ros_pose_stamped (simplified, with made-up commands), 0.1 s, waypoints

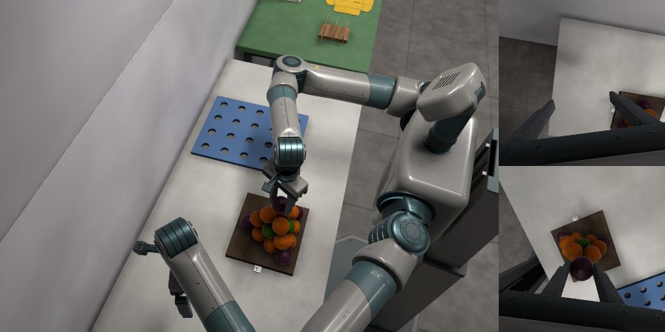R 386 155 1004, 0 0 -100, 92 -40 0, 52. L 502 504 1073, 0 0 -100, 41 -91 0, 128. Camera 244 782 2079, 21 -54 -81, -92 -40 2
right_pose: {position: {x: 0.3861, y: 0.1554, z: 1.0035}, orientation: {x: -0.836, y: -0.548, z: -0.001, w: 0.001}}
right_gripper: {position: 0.0519}
left_pose: {position: {x: 0.5021, y: 0.5039, z: 1.0730}, orientation: {x: -0.977, y: -0.211, z: 0.001, w: 0.000}}
left_gripper: {position: 0.1280}

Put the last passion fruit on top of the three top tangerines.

right_pose: {position: {x: 0.3861, y: 0.1555, z: 0.9975}, orientation: {x: -0.837, y: -0.547, z: 0.001, w: -0.001}}
right_gripper: {position: 0.0499}
left_pose: {position: {x: 0.5012, y: 0.5046, z: 1.0732}, orientation: {x: -0.978, y: -0.209, z: 0.003, w: -0.001}}
